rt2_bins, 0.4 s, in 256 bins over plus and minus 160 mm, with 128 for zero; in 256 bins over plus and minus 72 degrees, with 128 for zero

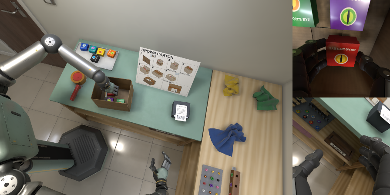R 657 -428 89, 38 74 -56, 88 -10 46, 70, tips 0 -45 145, 23 43 147, 0 43 146, -23 43 147. L 572 150 63, 7 10 -99, -81 59 0, 52, tips 0 36 145, 23 -34 146, 0 -34 146, -23 -34 146. Base. Camera 583 -397 1224, 16 31 -94, 88 -47 0

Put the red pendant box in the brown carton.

0 128 128 128 128 128 128 112 128 128 128 128 128 128 128 128 128 128 128 128 128 128 110 128 128 128 180 128 128 128 128 128 128 128 128 128 128 128 128 128 128 128
